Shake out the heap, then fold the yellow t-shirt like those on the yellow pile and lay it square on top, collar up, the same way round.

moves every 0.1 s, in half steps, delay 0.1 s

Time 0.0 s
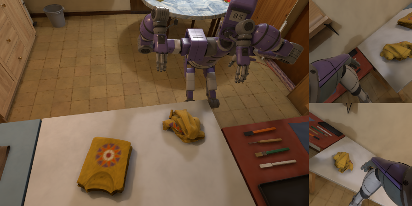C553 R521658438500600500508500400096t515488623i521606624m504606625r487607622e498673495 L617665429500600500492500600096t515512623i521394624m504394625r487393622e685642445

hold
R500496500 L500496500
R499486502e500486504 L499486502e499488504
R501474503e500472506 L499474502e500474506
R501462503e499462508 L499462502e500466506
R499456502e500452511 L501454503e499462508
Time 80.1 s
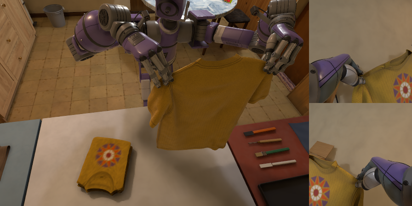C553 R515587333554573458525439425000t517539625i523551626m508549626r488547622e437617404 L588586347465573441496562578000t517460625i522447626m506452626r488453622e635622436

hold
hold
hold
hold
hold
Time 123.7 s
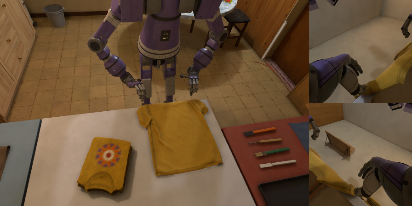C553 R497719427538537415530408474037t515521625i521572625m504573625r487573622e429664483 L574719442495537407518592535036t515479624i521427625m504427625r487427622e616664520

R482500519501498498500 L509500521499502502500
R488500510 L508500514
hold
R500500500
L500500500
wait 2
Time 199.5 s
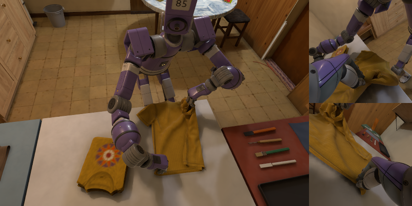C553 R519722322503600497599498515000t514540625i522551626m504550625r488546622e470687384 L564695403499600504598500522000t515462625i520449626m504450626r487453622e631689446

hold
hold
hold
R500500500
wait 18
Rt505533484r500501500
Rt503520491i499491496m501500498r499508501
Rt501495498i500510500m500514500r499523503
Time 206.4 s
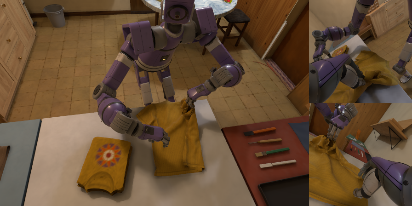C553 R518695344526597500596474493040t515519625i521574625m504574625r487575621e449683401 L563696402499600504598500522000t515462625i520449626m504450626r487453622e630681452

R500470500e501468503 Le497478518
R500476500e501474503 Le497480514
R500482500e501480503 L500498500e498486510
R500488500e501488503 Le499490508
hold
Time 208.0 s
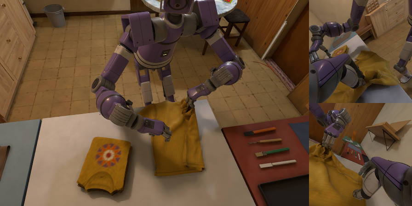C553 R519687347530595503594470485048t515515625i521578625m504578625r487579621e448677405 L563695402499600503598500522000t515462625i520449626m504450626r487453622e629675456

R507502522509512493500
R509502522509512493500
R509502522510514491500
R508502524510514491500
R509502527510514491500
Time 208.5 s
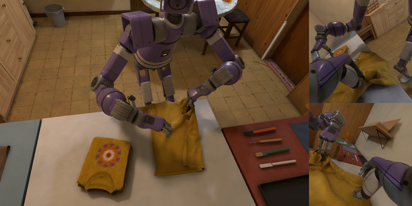C553 R521687353538592506589465472048t515515625i521578625m504578625r487579621e445680412 L563695402499600504598500522000t515462625i520449626m504450626r487453622e629675456

R511504528510514491500
R511504528512514490500
R511502528512516490500
R513504528510516491500
R514504531511516489500
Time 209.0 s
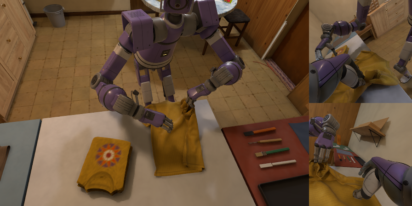C553 R525688362548587509580461454048t515515625i521578625m504578625r487579621e442686422 L563695402499600504598500522000t515462625i520449626m504450626r487453622e629675456

R512504530512516490500
R512504530512516490500
R514504531512514490500
R514506531514514490500
R515506529514514492500
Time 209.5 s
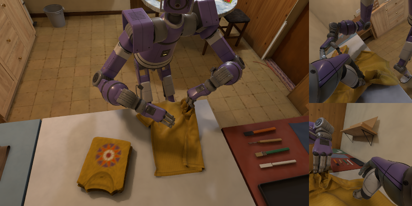C553 R529689370557581511569460440048t515515625i521578625m504578625r487579621e442690430 L563695402499600504598500522000t515462625i520449626m504450626r487453622e629675456

R515508529514514492500
R515510529514512492500
R515510529515512493500
R515510529514512492500
R515510529514512492500
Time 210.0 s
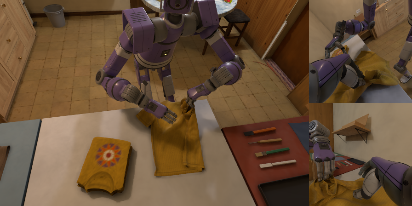C553 R533691378565574514556465425048t515515625i521578625m504578625r487579621e444695442 L563695402499600504598500522000t515462625i520449626m504450626r487453622e629675456

R515512527513512494500
R514512525513512494500
R514510525511512493500
R512510524510510495500
R513512522510508495500
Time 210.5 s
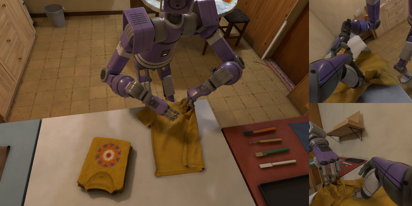C553 R538694386571569514545471415048t515515625i521578625m504578625r487579621e449699452 L563695402499600504598500522000t515462625i520449626m504450626r487453622e629675456

R514512520510508495500
R510510519508508495500
R509508516508508496500
R507504511
hold
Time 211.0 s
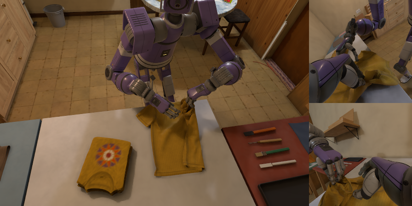C553 R540696390575565514538476410048t515515625i521578625m504578625r487579621e452701459 L563695402499600503598500522000t515462625i520449626m504450626r487453622e629675456

hold
hold
R505502498501502498500t500507500i500495500m500494500r500495500
R512506496503502499500t500512500i500489500m500488500r500489500
R516508497504502500500t500512500i500489500m500488500r500488500
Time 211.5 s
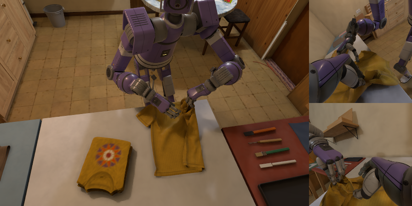C553 R542697391576564514536477410042t515518625i521575625m504575626r487577621e453702460 L563695402499600503598500522000t515462625i520449626m504450626r487453622e629675456

R518510498505504498500t500505499i500498500m500499499r500494500
R520512499505504498500t501514496i500493498m500497498r500496500
R520512497504504500500t500499500i500499500m500499500
R522514498506506500500t500507498i500494499m500495499
R523514500507506498500t501512496i499492498m500494499
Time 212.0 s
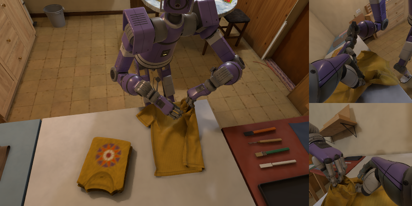C553 R548700390577562514532482407020t515530623i521565625m504566625r487566621e461705460 L563695402499600504598500522000t515462625i520449626m504450626r487453622e629675456

R523514502504504500500t500498501i500501501m500500501
R523516500504502500500t500499501i500501501m500501501
R523516502t499490503i500505502
R522514504502502501500e514504503
R520514503e506502500
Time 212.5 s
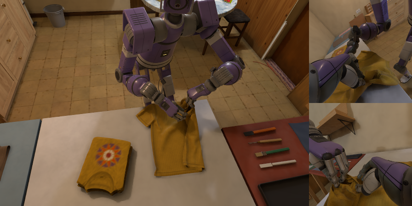C553 R553704390578561515530485406018t515531623i521564625m504565625r487566621e466706462 L563695402499600504598500522000t515462625i520449626m504450626r487453622e629675456

R520514503t500498501e503500499
R518514504502502501500e506502502
R516514504
R516512504
R512510502e501500498
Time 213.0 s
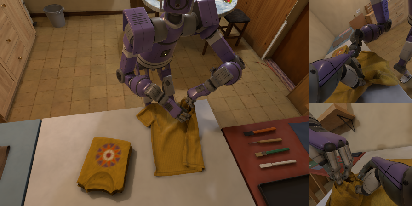C553 R558708391577562515529486405022t515528625i521565625m504565625r487566621e468707462 L563695402499600504598500522000t515462625i520449626m504450626r487453622e629675456

R507506503e495498496
Re496500499
hold
hold
hold
Rt500501500
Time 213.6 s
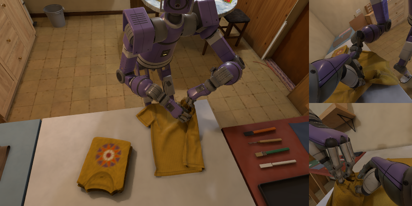C553 R560709392577562514529486405022t515528625i521565625m504565625r487566621e468707461 L563695402499600503598500522000t515462625i520449626m504450626r487453622e629675456

Rt500506500i500495500m500496500r500495500
hold
Rt500505500i500495500m500496500r500495500
Rt500505500i500495500m500495500r500495500
Rt500505500i500495500r500495500
Rt500505500i500495500m500495500r500495500
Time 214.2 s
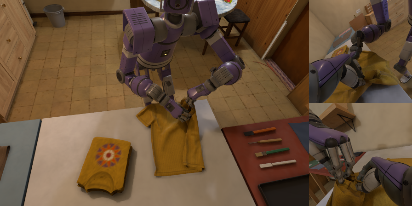C553 R560709392577562514529486405007t515536625i521558626m504558625r487558622e468707461 L563695402499600503598500522000t515462625i520449626m504450626r487453622e629675456

Rt500505500i500494500m500495500r500495500
Rt500505500i500494500m500495500r500495500
Rt500506500i500494499m500495500r500495500
Rt500506499i500493498m500495500r500495500
Rt500507499m500495500r500495500
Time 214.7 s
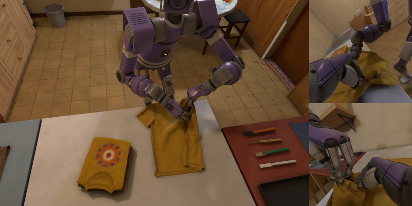C553 R560709392577562514529486405000t515541626i521553626m504552626r487551622e468707461 L563695402499600503598500522000t515462625i520449626m504450626r487453622e629675456

Rt500503499i500496499m500499500
Rt501516494i499490496m500496497
Rt503528488i498483493m501493496
Rt504535483i498479491m501491495
hold
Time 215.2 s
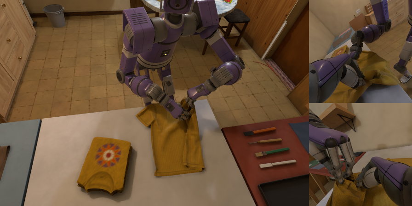C553 R560709392577562514529486405000t514543625i522551626m504550625r487547622e468707461 L563695402499600503598500522000t515462625i520449626m504450626r487453622e629675456

hold
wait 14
R496496499
R492492499
R489488500
R487488500499500502500
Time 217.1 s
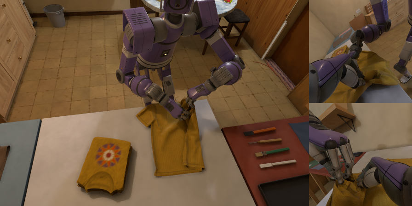C553 R559708392577562514529486405000t514544625i520551626m504550625r487547622e467707461 L563695402499600503598500522000t515462625i520449626m504450626r487453622e629675456

R487486500
R487486500497498501500
R487486500497498501500
R487486501499498502500
R487486501
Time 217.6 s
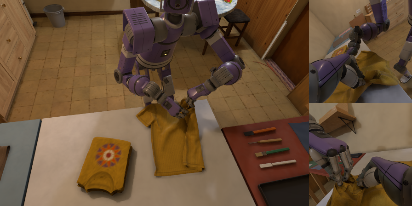C553 R555704392576563514530485406000t514544625i520551626m504550625r487547622e465706460 L563695402499600503598500522000t515462625i520449626m504450626r487453622e629675456

R487486500497500501500
R490488498
R492490499499498502500
R496494500
R498498499
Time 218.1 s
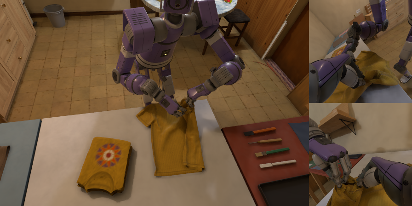C553 R552701392575564514531484406000t514544625i520551626m504550625r487547622e462705458 L563695402499600503598500522000t515462625i520449626m504450626r487453622e629675456

hold
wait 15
Lt504468485m500510495
Lt503479491i500510496m500501498r499493501
Lt501502498i501491500m500490499r499481501
Lt500519499i500478500m500476501r499474500
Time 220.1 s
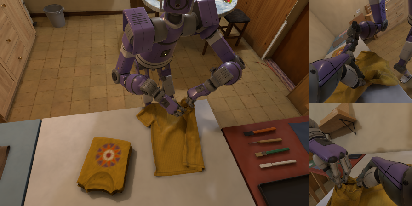C553 R552700392575564514531484406000t514544625i520551626m504550625r487547622e462705458 L563695402499600503598500522000t515462625i521448626m503450625r487452622e629675456

Lt500524500i499475499m500479500r500480500
Li500481499r502491499
Lt500509500m501492499r501493499
Lt500502500i500498500
Lt500499500m500497500
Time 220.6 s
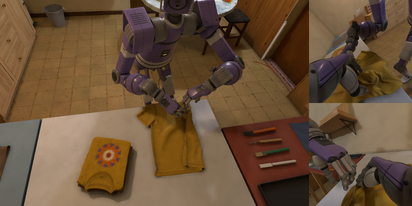C553 R552700392575564514531484406000t514544625i520551626m504550625r487547622e462705458 L563695402499600503598500522044t515484624i521423625m504426625r488427622e629675456

Li500501500
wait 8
L502498501
L504486501
L508470501
L513464500
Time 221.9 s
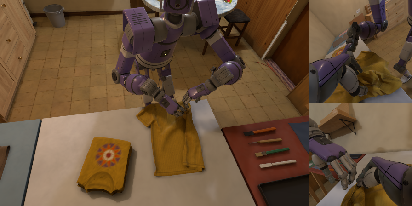C553 R552700392575564514531484406000t514544625i520551626m504550625r487547622e462705458 L564694402499600504598500522045t515483624i521423625m504423625r487422622e629674456

L516464502
L521468506499498502500
L525474507498498506500
R503494503 L536476507499498508500
R506486507497500501500 L546478509499496508500
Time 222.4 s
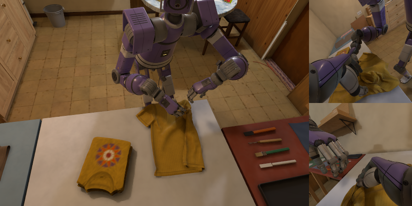C553 R552700391575564514531484406000t514544625i520551626m504550625r487547622e462705458 L569685403498600502597502523045t515483624i521423625m504423625r487422622e633670457

R510482508 L553480511499496508500
R512480509497498503500 L556482515499498508500
R514482509 L560486516499496508500
R515480510497498503500 L560490516499496508500
R517480511497498503500 L556494515499498508500
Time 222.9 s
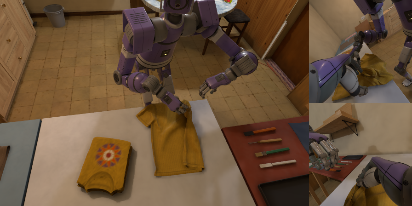C553 R555696394574566514532483407000t514544625i520551626m504550625r487547622e465706456 L583680406489599501596510526045t515483624i521423625m504423625r487422622e640668467

R517482511497498503500 L553500513498498510500
R518482509497496501500 L550506515496498509500
R518484509497496501500 L546510515496500509500
R515490506 L541514515497500507500
R509496504 L537516514497500507500
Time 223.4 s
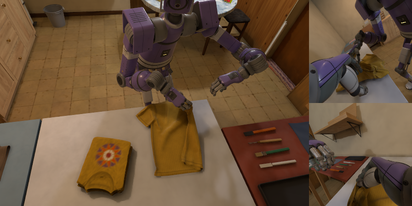C553 R560691396572568513535481408000t513544625i520551626m504550625r487547622e471708453 L598680411479598498594521527045t515483624i521423625m504423625r487422622e644668482

R504500501 L521510508
R500500500 L506504502
L500500500
hold
hold
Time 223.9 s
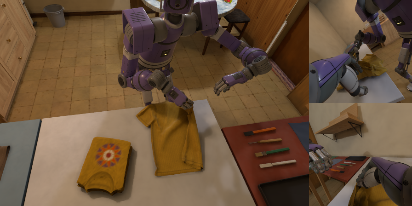C553 R561691397572568514535481408000t513544625i520551626m504550625r487547622e472708453 L601682412477597497594523527045t515483624i521423625m504423625r487422622e645668484

R501500498497496501500 L493500502t500499500r500503500
R499500497495494502500 L487500501t500494500i500503500m500501500
R500500496493494502500 L484502503t500498500i500502500m500502500r500502500
R500500496491492501500 L482502502t500496500m500501500
R500500496491490501500 L480502501t500492499i500505500m500503500
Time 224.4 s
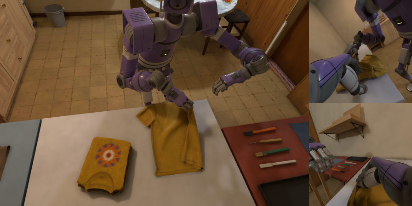C553 R560691396571569514539477411000t513544625i520551626m504550625r487547622e470708451 L599682413477597497594523526040t515480624i521425625m504424625r487425622e644668484

R500500494491490501500 L480500501500502500500t500501500i500500501m500501500
R500500494489490500500 L480500503i500499500
R500500494489490500500 L477502504i500498500
R500500494489488500500 L475502504
R500500494489488502500 L475500504501502498500
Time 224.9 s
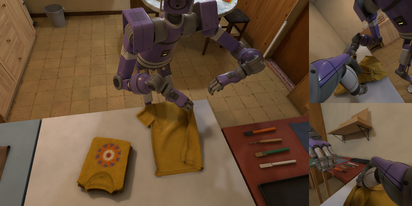C553 R560691394569571514548470418000t513544625i520551626m504551625r487547622e466706446 L593683414477597497594523526039t515480624i521426625m504426625r487425622e644669483

R500500494489488502500 L476502502
R500500494489488502500 L475502504
R500500494489486502500 L473502503
R500500496489486502500 L473500503500502500500
R498500493487488500500 L473500503
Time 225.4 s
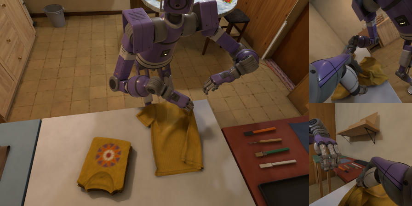C553 R560691393565574514558462428000t513544625i520550626m504551625r487547622e461703439 L586683414478598497594522525040t515481624i521426625m504426625r487425622e642671481

R498500493489488500500 L475502504
R500500494489488502500 L475502504500502500500
R500500494489488502500 L475502504
R500500494489488500500 L475500504
R500500494489490500500 L478502502503500499500
